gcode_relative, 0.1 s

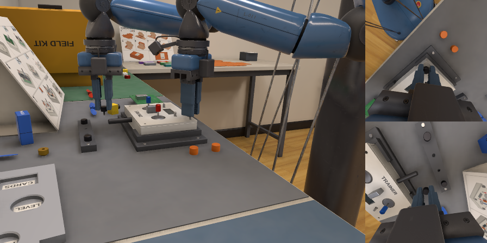R 547 -66 64, 0 0 -100, 99 -12 0, 15. L 358 35 70, 0 0 -100, 73 69 0, 14. Base. Camera 543 634 238, -26 -92 -30, -96 26 3

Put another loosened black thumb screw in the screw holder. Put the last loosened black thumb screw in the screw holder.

T1 G91 G1 X7.4 Y4.7 Z-2.9 A0.0 B0.1 C-11.5 S8.2
T2 G91 G1 X0.0 Y0.0 Z0.0 A0.0 B0.0 C0.0 S7.6
